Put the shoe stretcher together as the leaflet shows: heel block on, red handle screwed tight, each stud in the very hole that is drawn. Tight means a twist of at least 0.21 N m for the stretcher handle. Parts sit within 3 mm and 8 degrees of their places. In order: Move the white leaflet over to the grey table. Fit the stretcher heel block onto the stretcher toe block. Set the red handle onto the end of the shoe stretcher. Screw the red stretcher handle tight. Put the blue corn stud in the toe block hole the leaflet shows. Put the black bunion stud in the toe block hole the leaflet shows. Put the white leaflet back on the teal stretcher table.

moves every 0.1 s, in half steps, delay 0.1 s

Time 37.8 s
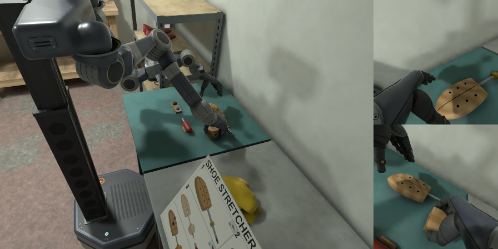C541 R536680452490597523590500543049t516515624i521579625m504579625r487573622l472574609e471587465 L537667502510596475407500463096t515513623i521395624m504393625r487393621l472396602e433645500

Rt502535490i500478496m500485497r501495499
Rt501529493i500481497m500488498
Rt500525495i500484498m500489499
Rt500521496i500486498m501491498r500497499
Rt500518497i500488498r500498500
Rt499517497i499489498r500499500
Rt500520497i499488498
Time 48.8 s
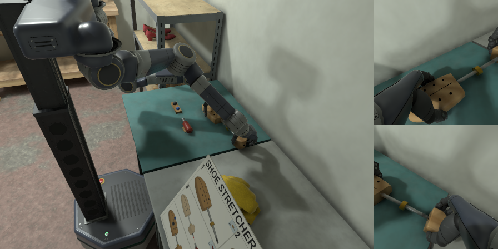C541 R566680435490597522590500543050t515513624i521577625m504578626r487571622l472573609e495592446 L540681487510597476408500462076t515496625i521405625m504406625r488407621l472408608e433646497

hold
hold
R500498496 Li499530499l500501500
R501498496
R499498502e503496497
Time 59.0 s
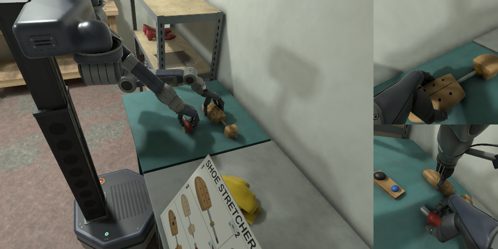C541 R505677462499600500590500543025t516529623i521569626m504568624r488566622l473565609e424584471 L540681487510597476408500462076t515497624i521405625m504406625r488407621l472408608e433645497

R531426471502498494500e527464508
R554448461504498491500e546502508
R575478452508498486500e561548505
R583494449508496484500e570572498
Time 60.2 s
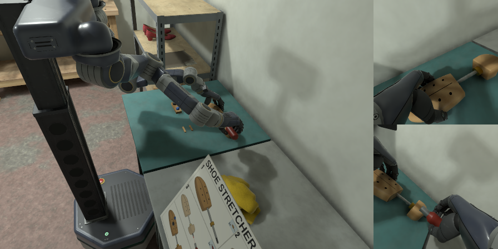C541 R559666431533593517580463547025t516529623i521569626m504568624r487565622l473566609e467609460 L540681487510597476408500462076t515497624i521405625m504406625r488407621l472408608e433646497

R567522462506498485500e561530449
R549536474504500489500e541528456
R526548489e521524468
R514552497501500498500e512522475
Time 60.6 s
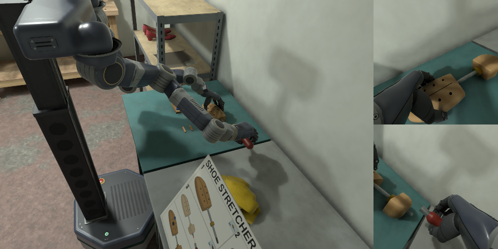C541 R568675426538590519577457547025t516529623i521569626m504568624r487565622l473566609e477615450 L540681487510597476408500462076t515497624i521405625m504406625r488407621l472408608e433646497

R509546499e511518478
R504530500
hold
hold
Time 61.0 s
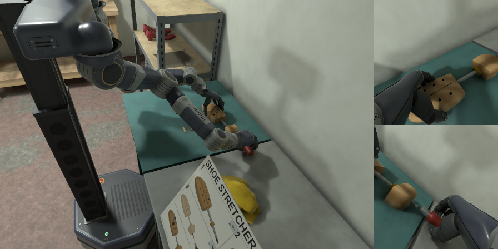C541 R570681426538590519577457547025t516529623i521569626m504568624r487565622l473566609e478618447 L540681487510597476408500462076t515497624i521405625m504406625r488407621l472408608e433646497

hold
hold
R495496502496494499500
R492494503493488497500
R491496507494490498500
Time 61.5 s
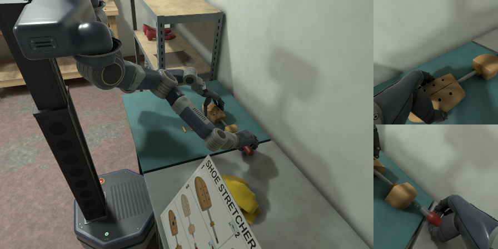C541 R569680426539590519575458551025t516529623i521569626m504568624r487565622l473566609e478619447 L540681487510597476408500462076t515497624i521405625m504406625r488407621l472408608e433646497

R492498510
R494498509
R495498507
R495498507
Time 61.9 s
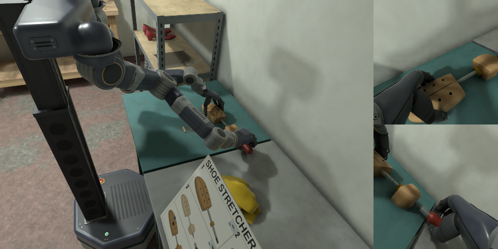C541 R568680428538590519574458553025t516529623i521569626m504568624r487565622l473566609e476619448 L540681487510597476408500462076t515497624i521405625m504406625r488407621l472408608e433646497

R496498505
R495496502
R495496502
R497498503
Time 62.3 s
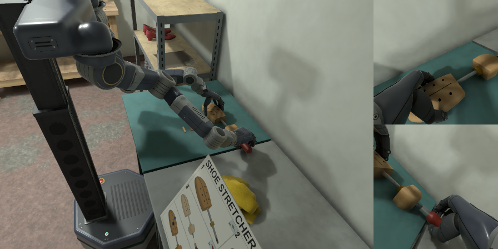C541 R568680429538590519574458553025t516529623i521569626m504568624r487565622l473566609e476619448 L540681487510597476408500462076t515497624i521405625m504406625r488407621l472408608e433646497

hold
hold
hold
R495498502502500501500t500520494m500498500r501495499
R493498506
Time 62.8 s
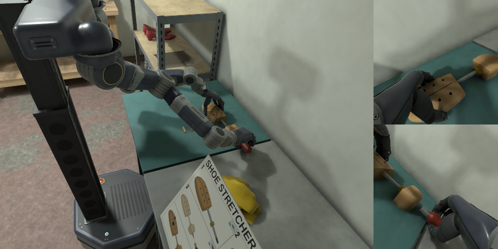C541 R567681429538590519574458553025t516529623i521569626m504568624r487565622l473566609e475619448 L540681487510597476408500462076t515497624i521405625m504406625r488407621l472408608e433646497

R493498508
R493498508
R495498507
R496498505
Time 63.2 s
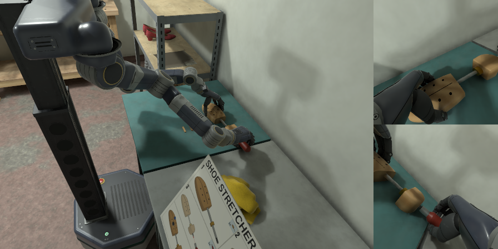C541 R567681431538590519574458552025t515528624i521568626m504568625r488565622l473566609e474619449 L540681487510597476408500462076t515497624i521405625m504406625r488407621l472408608e433646497

Li500529499m500513499r500507500l501502500
R497496503501498498500
hold
R496498500 Lt502451489i499530499m501513499l500503501
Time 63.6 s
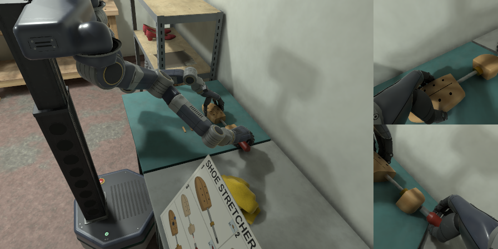C541 R566680432539590520573457553025t515528624i520568626m504568625r488565622l473566609e474619449 L540681487510597477408500462076t515497624i521406625m504406625r487408621l472408608e433646497

R497498501499500502500 Lt502450489
R499498504496500509500e511486504
R500496506493500519500e514478508 Ll500502501
R500494506488498525500
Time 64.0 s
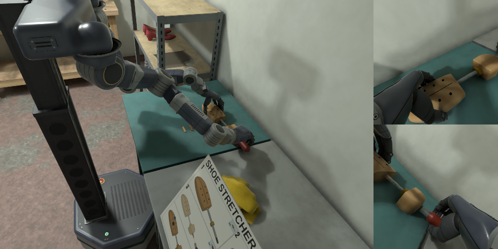C541 R566681432532593517577464554025t515528624i520568626m504568625r488565622l473566609e475617450 L540681487510597477408500462076t515497624i521406625m504406625r487408621l472409608e433646497

R502494507486498531500
R502494507485500533500e529466503
R503494508483500532500
R504496506484498530500
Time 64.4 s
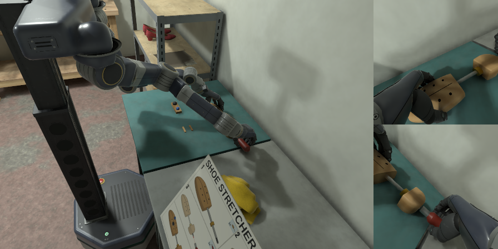C541 R567681432508599506582490556025t515528624i520568626m504568625r488565622l473566609e481610451 L540681487510597477408500462076t514497624i521406625m504406625r487408621l472408608e433646497

R502496505486498529500
R499496502491500518500
hold
R497496503
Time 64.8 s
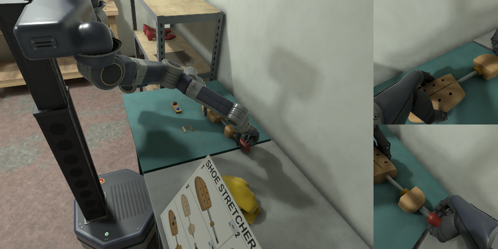C541 R567680432495600499582505557025t515528624i520568626m504568625r488565622l473566609e484608449 L540681487510597476408500462076t515497624i521406625m504406625r487408621l472408608e433646497

hold
Rt502522493
Rt501518495i500488497r500496499
Rt500507499i500495499m500499500r500499500
Rt500499500i500501500m500501500r500501500l500501500
